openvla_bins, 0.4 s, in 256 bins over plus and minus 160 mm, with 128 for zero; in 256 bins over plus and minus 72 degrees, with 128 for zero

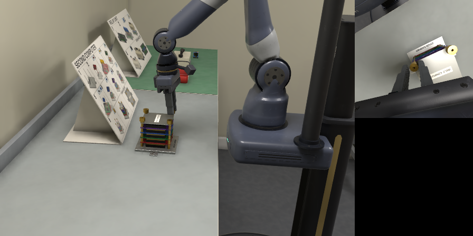R -18 -29 1364, 10 93 35, -25 36 -90, 23. Base. Camera 605, 4 -92 -38

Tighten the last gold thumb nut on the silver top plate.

128 128 128 120 43 96 53 128 128 128
